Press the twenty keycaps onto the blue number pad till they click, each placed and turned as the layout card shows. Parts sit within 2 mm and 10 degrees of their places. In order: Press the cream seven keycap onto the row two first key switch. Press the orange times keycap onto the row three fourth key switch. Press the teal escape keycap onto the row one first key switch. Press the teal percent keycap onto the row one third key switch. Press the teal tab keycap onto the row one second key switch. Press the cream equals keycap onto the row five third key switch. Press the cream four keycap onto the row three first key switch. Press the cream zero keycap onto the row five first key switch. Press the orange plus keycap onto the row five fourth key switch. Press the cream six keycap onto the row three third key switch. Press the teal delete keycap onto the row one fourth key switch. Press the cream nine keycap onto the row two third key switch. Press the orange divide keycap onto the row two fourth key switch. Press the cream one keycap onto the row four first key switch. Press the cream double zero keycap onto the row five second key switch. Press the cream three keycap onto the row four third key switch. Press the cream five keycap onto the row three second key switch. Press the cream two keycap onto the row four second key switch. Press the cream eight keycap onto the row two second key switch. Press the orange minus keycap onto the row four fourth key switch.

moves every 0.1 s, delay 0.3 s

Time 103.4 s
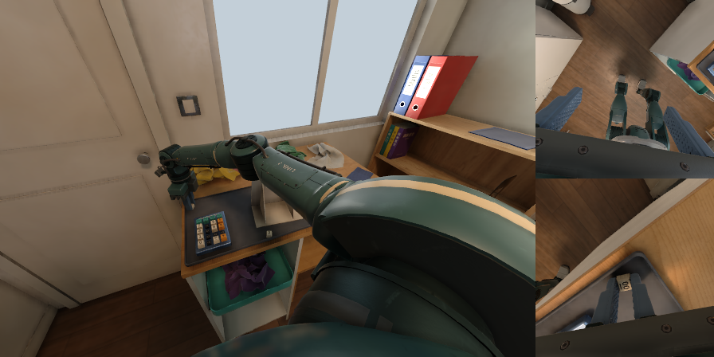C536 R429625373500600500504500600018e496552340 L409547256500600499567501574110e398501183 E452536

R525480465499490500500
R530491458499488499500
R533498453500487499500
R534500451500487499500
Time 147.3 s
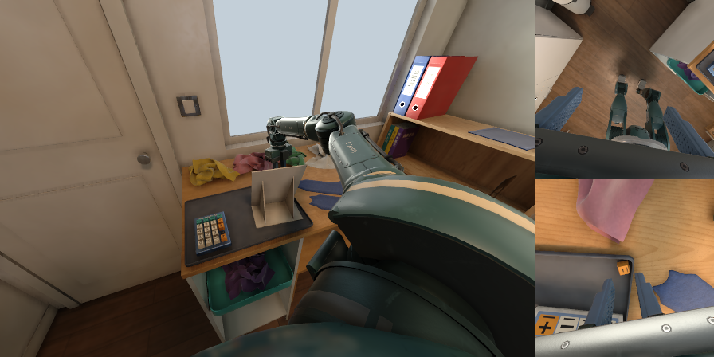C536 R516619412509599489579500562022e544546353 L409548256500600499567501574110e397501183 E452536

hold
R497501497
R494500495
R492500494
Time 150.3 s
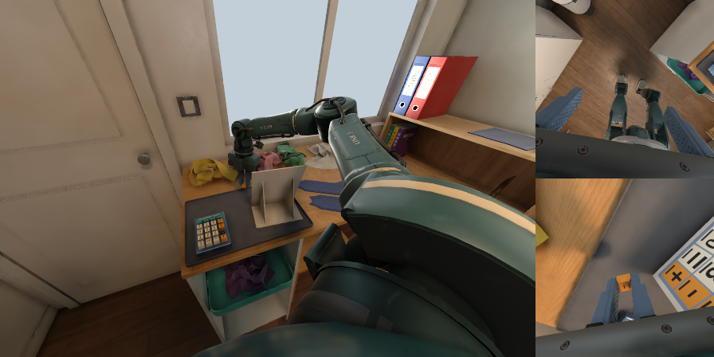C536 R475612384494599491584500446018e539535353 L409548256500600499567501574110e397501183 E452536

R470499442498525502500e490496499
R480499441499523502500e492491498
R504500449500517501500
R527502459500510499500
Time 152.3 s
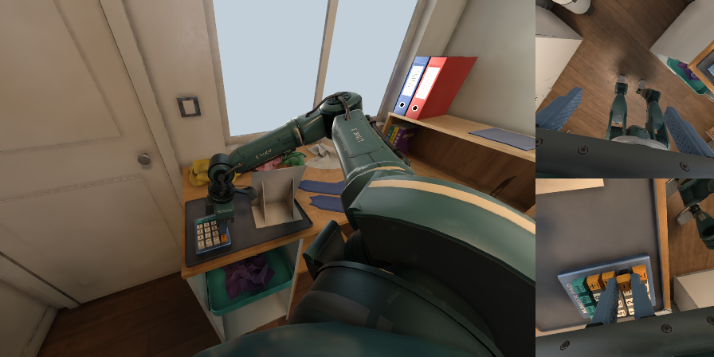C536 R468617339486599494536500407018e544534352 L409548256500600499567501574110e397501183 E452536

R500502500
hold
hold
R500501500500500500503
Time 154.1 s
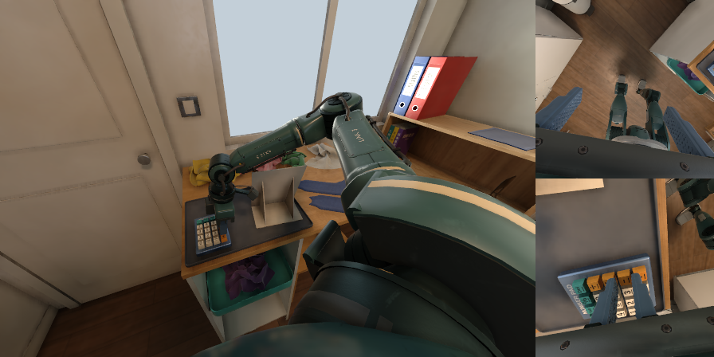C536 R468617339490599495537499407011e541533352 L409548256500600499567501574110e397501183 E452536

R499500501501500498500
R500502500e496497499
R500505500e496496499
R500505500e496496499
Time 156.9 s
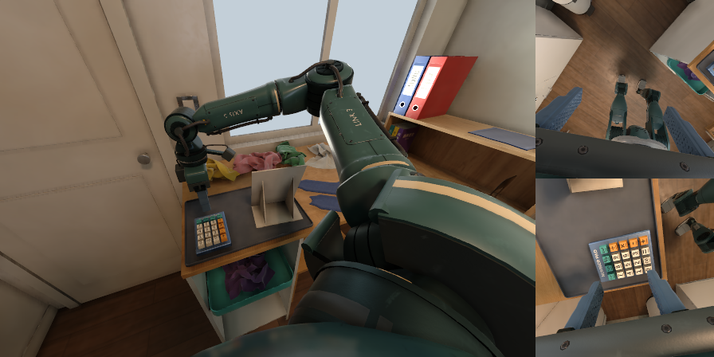C536 R459590343500600500537500407060e533520349 L409548256500600499567501574110e397501183 E452536

hold
hold
hold
hold
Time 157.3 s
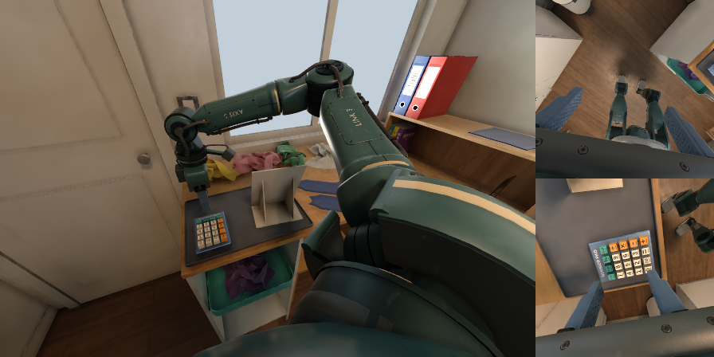C536 R459590343500600500537500407060e533520349 L409548256500600499567501574110e397501183 E452536

done
